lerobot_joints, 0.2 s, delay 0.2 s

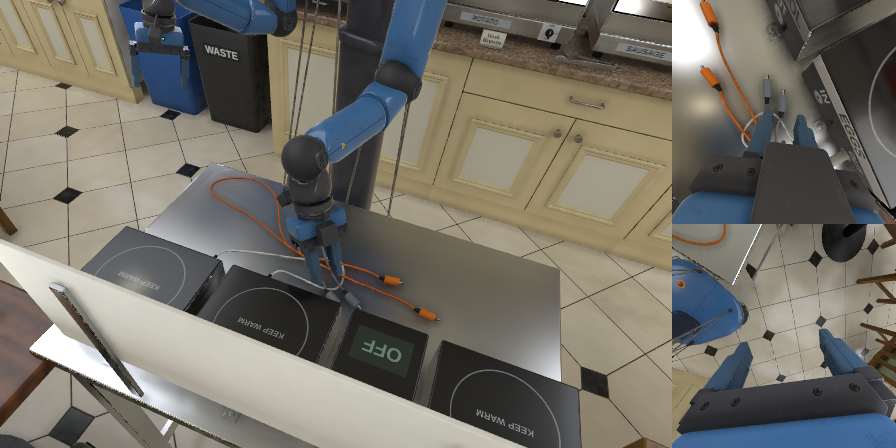R joints 18 -14 135 0 -108 106, 354 -306 184, 20 -7 -98, 81 -55 20, 94. L joints -2 7 89 -21 -86 65, 519 283 67, 17 35 -92, 90 -43 0, 32. Torso joints 809. Base. Camera 915 509 680, -60 -33 -73, -54 84 7
{"right_j1.pos": 18.5, "right_j2.pos": -13.9, "right_j3.pos": 134.6, "right_j4.pos": 0.2, "right_j5.pos": -108.3, "right_j6.pos": 105.7, "right_grip.pos": 100, "left_j1.pos": -1.6, "left_j2.pos": 7.2, "left_j3.pos": 88.6, "left_j4.pos": -20.9, "left_j5.pos": -86.4, "left_j6.pos": 65.4, "left_grip.pos": 34, "t1.pos": 808.8, "forward.pos": 0.0, "left.pos": 0.0, "turn_left.pos": 0.0}

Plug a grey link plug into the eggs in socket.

{"right_j1.pos": 18.5, "right_j2.pos": -14.0, "right_j3.pos": 134.6, "right_j4.pos": 0.1, "right_j5.pos": -108.3, "right_j6.pos": 105.8, "right_grip.pos": 100, "left_j1.pos": -1.2, "left_j2.pos": 8.0, "left_j3.pos": 85.5, "left_j4.pos": -21.7, "left_j5.pos": -85.3, "left_j6.pos": 69.7, "left_grip.pos": 34, "t1.pos": 808.8, "forward.pos": 0.1, "left.pos": 0.0, "turn_left.pos": 0.0}
